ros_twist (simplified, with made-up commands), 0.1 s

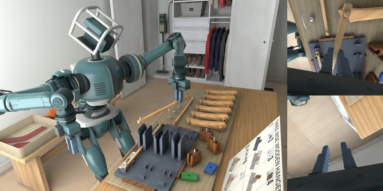R 384 -356 170, 1 -1 -100, 100 0 1, 26. L 412 236 174, 0 -1 -100, 100 0 0, 11. Base. Camera 1101 -607 678, -69 60 -40, 67 74 -6

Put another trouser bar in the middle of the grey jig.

right_twist: {linear: {x: 0.000, y: 0.000, z: 0.000}, angular: {x: 0.00, y: 0.00, z: 0.00}}
right_gripper: {position: 0.026}
left_twist: {linear: {x: 0.000, y: 0.000, z: 0.000}, angular: {x: 0.00, y: 0.00, z: 0.00}}
left_gripper: {position: 0.000}
cmd_vel: {linear: {x: 0.046, y: -0.132}, angular: {z: -0.16}}
